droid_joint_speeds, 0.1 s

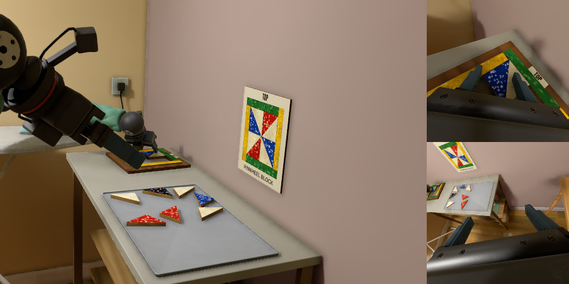R joints -6 76 65 124 -75 93 17, 466 -568 372, 74 32 -60, 31 -94 -12, 110. L joints 103 60 -107 97 -135 82 93, 899 559 37, 49 59 -64, 77 -64 0, 64. Torso joints 468. Base. Camera 311 -1188 540, 44 87 -24, 90 -44 7

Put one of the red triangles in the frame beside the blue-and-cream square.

[0.00, 0.00, 0.00, 0.00, 0.00, 0.00, 0.00, 0.00, 0.04, 0.02, 0.08, 0.25, 0.01, 0.05, -0.08, 0.41, 0.000, 0.000, 0.000, 0.00]
